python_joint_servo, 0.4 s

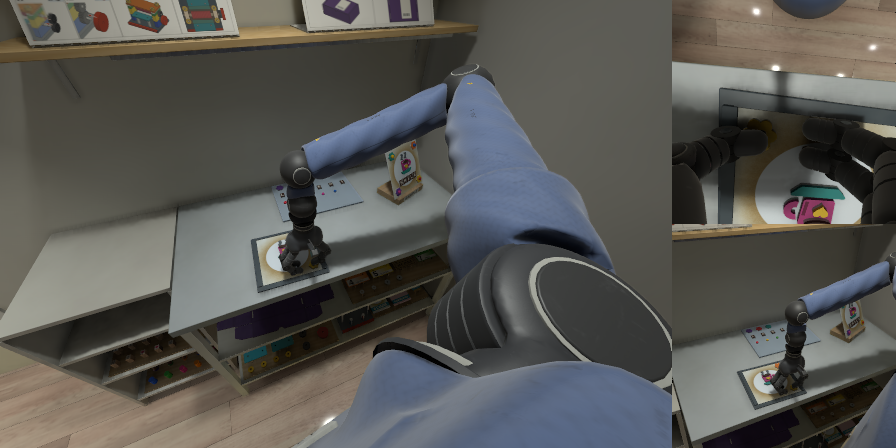R joints 100 59 -117 128 -70 -7 84, 562 -322 818, 1 4 -100, 31 95 4, 30, tips 0 -26 157, 15 26 160, -15 26 160. Torso joints 672. Camera 117 -62 1493, 55 -48 -69, -66 -75 0
arm.servo_j([1.738, 1.028, -2.044, 2.229, -1.219, -0.125, 1.466])
arm.gripper.move(0.030)
arm.move_thumb(0.000, -0.026, 0.157)
arm.move_index(0.015, 0.026, 0.160)
arm.move_middle(-0.015, 0.026, 0.160)
torso.move(0.672)

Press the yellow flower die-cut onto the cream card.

arm.servo_j([1.759, 1.040, -2.028, 2.229, -1.238, -0.094, 1.459])
arm.gripper.move(0.034)
arm.move_thumb(0.000, -0.030, 0.161)
arm.move_index(0.015, 0.028, 0.160)
arm.move_middle(-0.015, 0.028, 0.160)
